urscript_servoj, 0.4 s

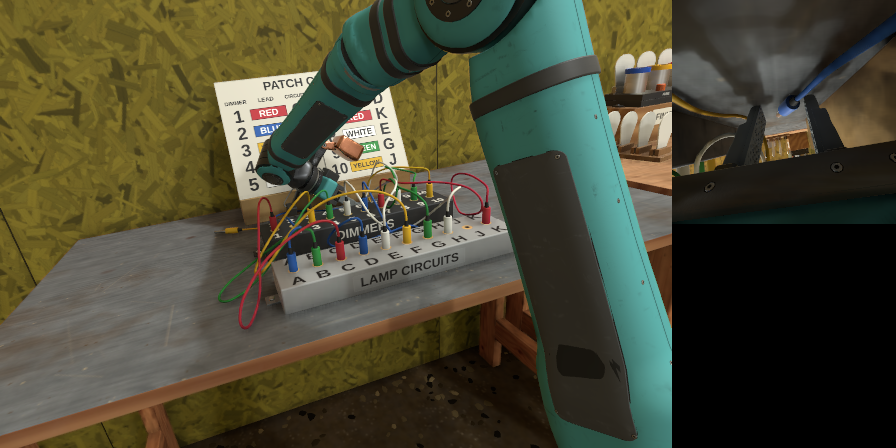R joints -5 14 104 -51 78 118, 744 -114 16, -6 -77 -64, 100 -8 0, 40. Camera 4 355 312, 81 -46 -36, -53 -84 -11
servoj([-0.0812, 0.2512, 1.8161, -0.8848, 1.3688, 2.0574])
rq_move(162)

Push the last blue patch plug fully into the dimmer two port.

servoj([-0.0822, 0.2511, 1.8170, -0.8849, 1.3696, 2.0583])
rq_move(255)
